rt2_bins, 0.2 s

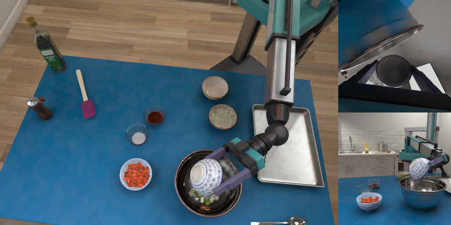R 876 447 1058, 99 -13 -9, 16 79 60, 113. Camera 1079 508 1826, -29 -36 -89, -79 62 0

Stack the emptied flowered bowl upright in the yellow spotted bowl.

0 127 129 129 121 122 124 50
